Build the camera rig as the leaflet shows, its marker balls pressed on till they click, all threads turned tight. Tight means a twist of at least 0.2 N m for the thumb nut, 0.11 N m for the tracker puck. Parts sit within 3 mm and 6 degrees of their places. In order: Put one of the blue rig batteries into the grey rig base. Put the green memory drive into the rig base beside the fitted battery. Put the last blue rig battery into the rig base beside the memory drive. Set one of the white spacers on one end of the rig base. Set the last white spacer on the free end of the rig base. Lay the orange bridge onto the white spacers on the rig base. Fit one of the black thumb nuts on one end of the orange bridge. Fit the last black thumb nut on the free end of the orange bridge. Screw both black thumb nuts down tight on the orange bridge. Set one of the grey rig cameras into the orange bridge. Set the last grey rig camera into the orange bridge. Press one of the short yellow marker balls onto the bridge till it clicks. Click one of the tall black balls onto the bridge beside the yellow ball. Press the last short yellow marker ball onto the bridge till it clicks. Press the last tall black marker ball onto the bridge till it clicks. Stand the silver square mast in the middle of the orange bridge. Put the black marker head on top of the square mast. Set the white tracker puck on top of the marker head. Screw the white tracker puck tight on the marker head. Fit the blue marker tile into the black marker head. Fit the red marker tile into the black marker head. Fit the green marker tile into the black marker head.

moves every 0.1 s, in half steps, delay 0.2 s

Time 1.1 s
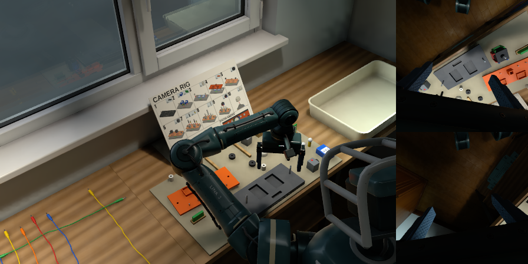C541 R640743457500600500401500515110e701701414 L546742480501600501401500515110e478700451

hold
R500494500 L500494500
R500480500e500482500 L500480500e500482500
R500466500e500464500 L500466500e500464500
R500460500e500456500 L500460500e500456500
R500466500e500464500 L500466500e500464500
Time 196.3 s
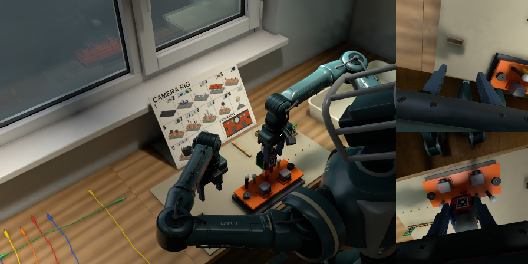C541 R546753502500600500420500440046e610693541 L491762473500600501580500560058e471708401

R500448502
R501430504
R511436525500500500503
R529458559
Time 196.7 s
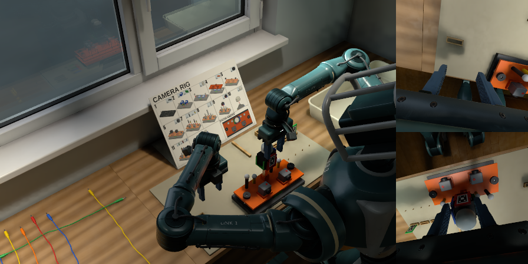C541 R546745502500600500420500440046e612688540 L491762473500600501580500560058e471708401

R544482593
R551500611e580516527
R555508618
R557510620
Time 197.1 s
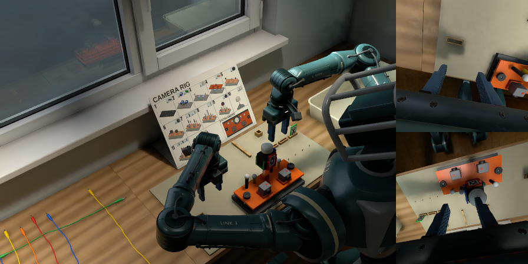C541 R553737517500600500420500440049e626689544 L491762473500600501580500560058e471708401

R557512620
R556512622
R553512617e552518505
R551514609e540514502
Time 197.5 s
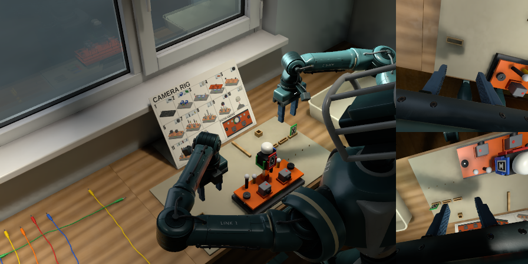C541 R565739543499600500420499440049e642696548 L491762473500600501580500560058e471708401

R545524597e530518502
R537542579
R528566561
R521592547
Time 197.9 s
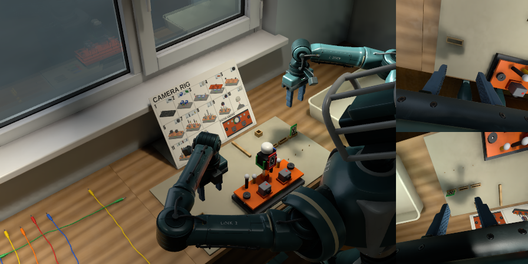C541 R576745567499600500420499439049e649700548 L491762473500600501580500560058e471708401

R514610531
R509618518
R504602509
R501572504
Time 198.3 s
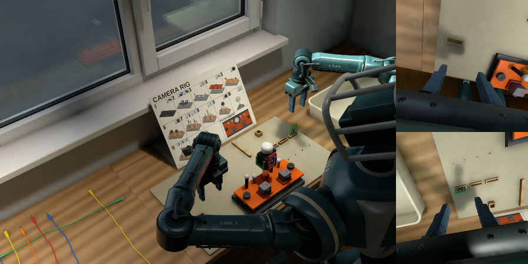C541 R579764574499600500420499439049e651710550 L491762473500600501580500560058e471708401

R500538502e496506501
R498514500e496500501
Re500500500
R500500500
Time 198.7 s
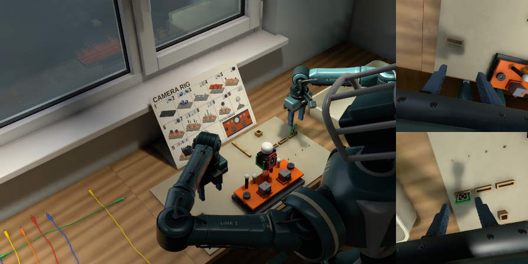C541 R580778576500600500420500440049e650713550 L491762473500600501580500560058e471708401

hold
R500508500
R500522498
R500530498500500498500
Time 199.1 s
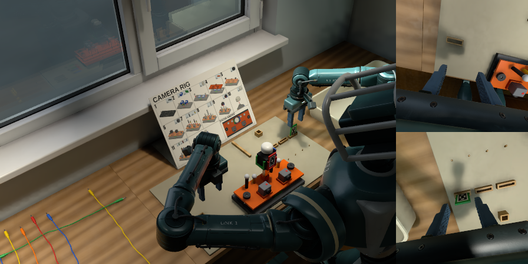C541 R580778575499600500420499440049e650713550 L491762473500600501580500560058e471708401

R500530500
R500522500500500500476
hold
hold
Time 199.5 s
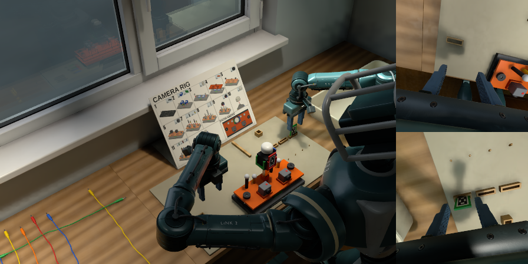C541 R579784575500600500420500440048e649716550 L491762473500600501580500560058e471708401

hold
hold
hold
R500490500
R500472500
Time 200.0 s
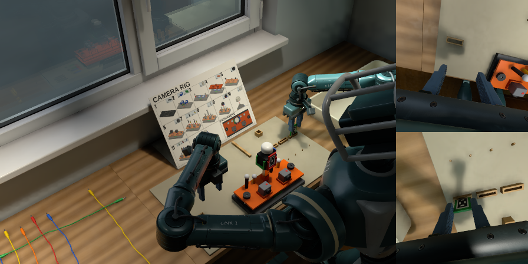C541 R580785575500600500420500440033e650716550 L491762473500600501580500560058e471708401

R498444500500506500500
R498410500500518500500
R496386497500528500500
R496376491500534500500e497446493
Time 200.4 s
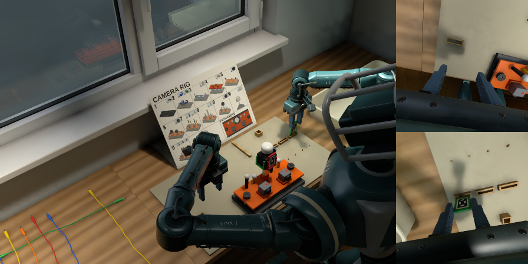C541 R579776575500600500418500442033e651712550 L491762473500600501580500560058e471708401

R493374486500540500500e491442492
R488376481500546500500e486446491
R481388472500546500500e477450491
R477406463500544500500e475454491
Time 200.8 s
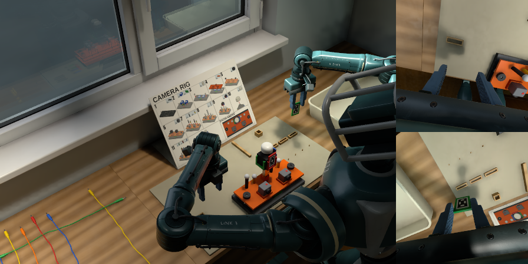C541 R578749573499600501406500467033e649700548 L491762473500600501580500560058e471708401

R471428453500542500500
R465452444500538500500
R454474427498540500500
R441488408498548500500
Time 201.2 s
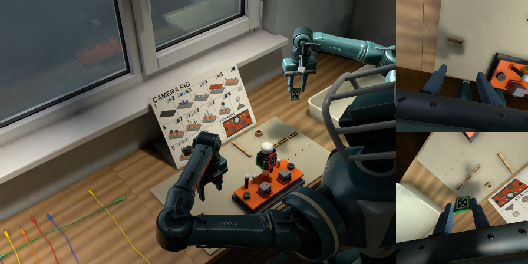C541 R573730564500600501400500499033e644691546 L491762473499600501580500560058e471708402

R434494396500554500500e448472487
R431496392500556500500e442468482
R431498390500554502500e435466476
R432496392500552502500e432466472
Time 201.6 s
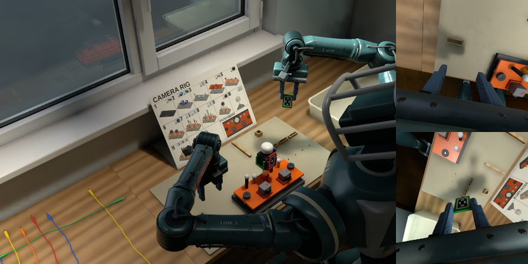C541 R561728544501600501406500535033e633685544 L491762473500600501580500560058e471708402

R434496392500548500500e427468467
R431496390498544500500e421470459
R435502399498536502500
R444508413500528502500
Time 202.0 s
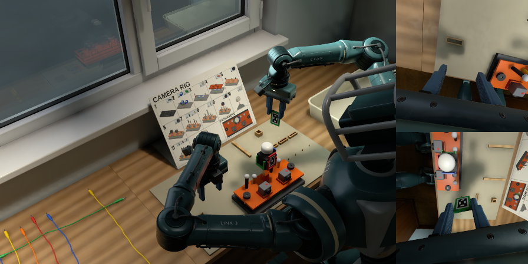C541 R546727520501600501426500567033e616678536 L491761473499600501580500560058e471708402

R462524439500518502500
R482546470500508500500
R495558493500504500500
R500552500
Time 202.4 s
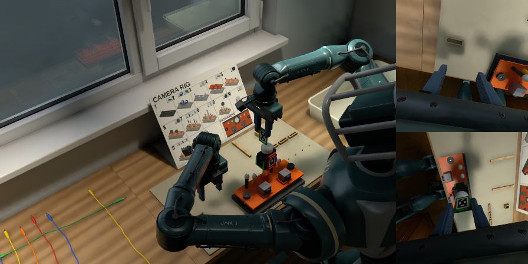C541 R536731503500600501439500579033e605678530 L491762473500600501580500560058e471708402

R500534500
R500516500
hold
hold
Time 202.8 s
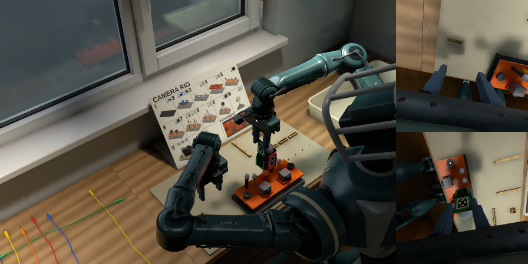C541 R535740503500600501440500580033e604681532 L491762473500600501580500560058e471708401

hold
R500504500
R500508500
R500512500
R500512500
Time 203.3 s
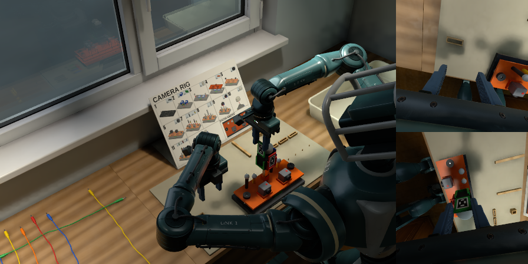C541 R535741503500600501440500580033e604681532 L491762473500600501580500560058e471708401

R500510500
R500510500
R500510500
R500510500
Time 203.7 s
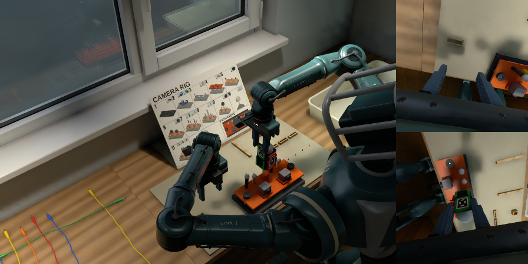C541 R536744503500600501440500580033e604682533 L491762473500600501580500560058e471708401

R500510500
R500512500
R500512500
R500510500
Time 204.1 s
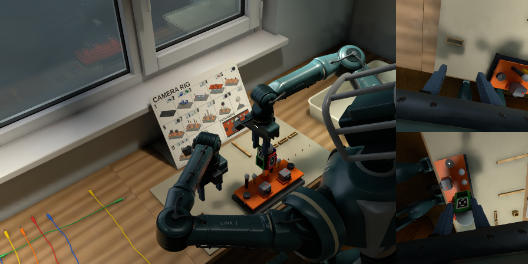C541 R536746503500600501440500580033e604683533 L491762473500600501580500560058e471708401

R500510500e502498500
R500510500e502498500
R500510498e500502500
R500512500e500504502
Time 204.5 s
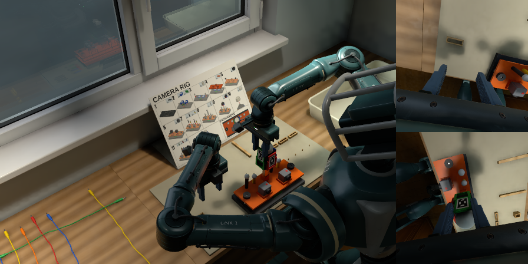C541 R536748503500600501440500580033e604683533 L491762473499600501580500560058e471708401

R500510500
R500510500
R500510500
R500510500
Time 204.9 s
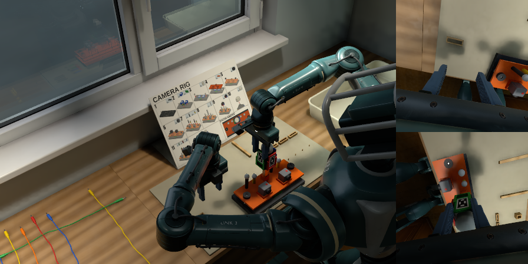C541 R536750503500600501440500580033e603684533 L491762473499600501580500560058e471708401

R500510500
R500510500
hold
hold
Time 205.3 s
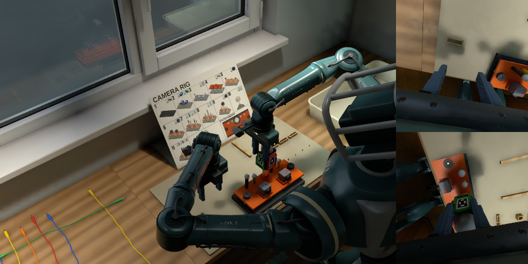C541 R536753503500600501440500580033e603685534 L491762473500600501580500560058e471708401

hold
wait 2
R500500500500500500513
hold
hold
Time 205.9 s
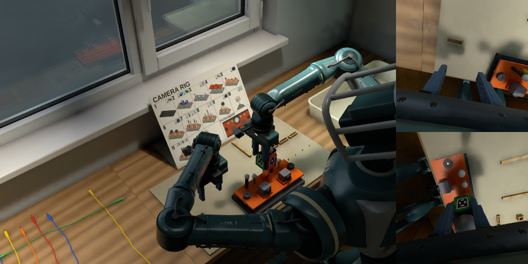C541 R536753503500600501440500580033e603685534 L491762473500600501580500560058e471708401

hold
R500490500
R500470500
R505450503
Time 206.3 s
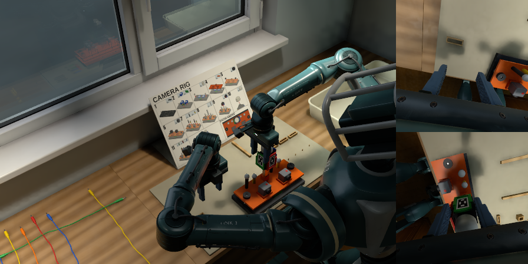C541 R536753503500600501440500580046e603685534 L491762473500600501580500560058e471708401

R514438509
R540446523500500500508
R577462544
R604482560e615494538
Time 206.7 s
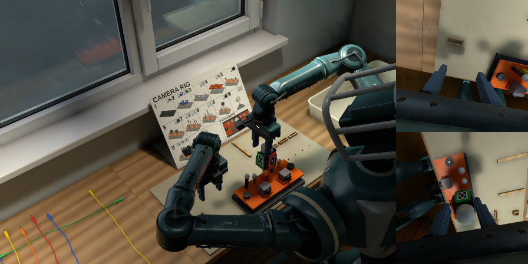C541 R538742504500600501440499580046e609680534 L491762473500600501580500560058e471708401

R617492565e628504535
R619496566e631516529
R619498567e633524519
R615502565e627530508
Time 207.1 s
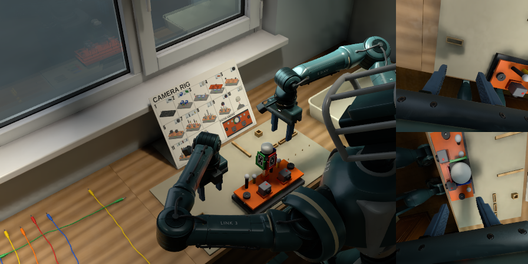C541 R560738517500600501440499580054e635681542 L491762473500600501580500560058e471708401

R608506561e618538500
R584512546e591536496
R551522529e554528497
R522522513
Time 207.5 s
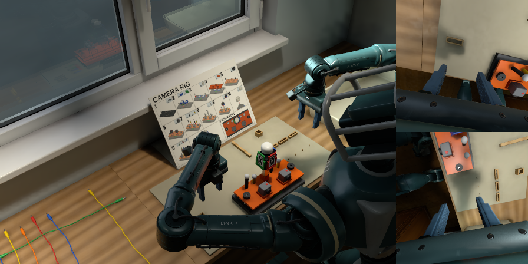C541 R584738530499600500440499580054e660689542 L491762473500600501580500560058e471708401

hold
hold
R500500500
hold
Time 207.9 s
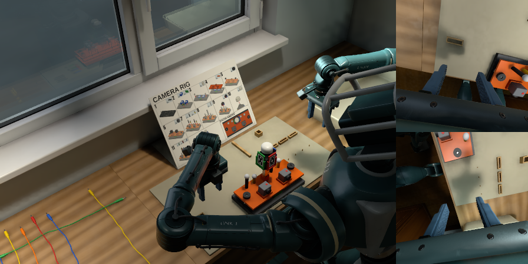C541 R588742533500600501440499580054e663691542 L491762473500600501580500560058e471708401

hold
hold
hold
hold
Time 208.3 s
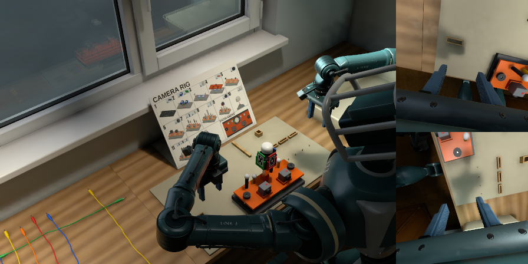C541 R588742533500600501440500580054e663691542 L491762473500600501580500560058e471708401

hold
hold
hold
hold
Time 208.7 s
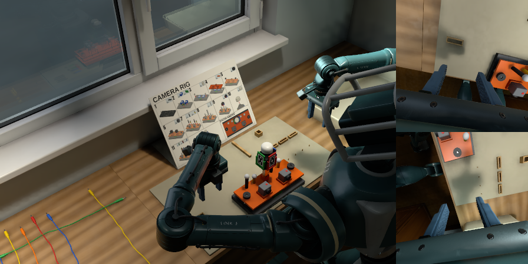C541 R588742533500600501440500580054e663691542 L491762473500600501580500560058e471708401

done
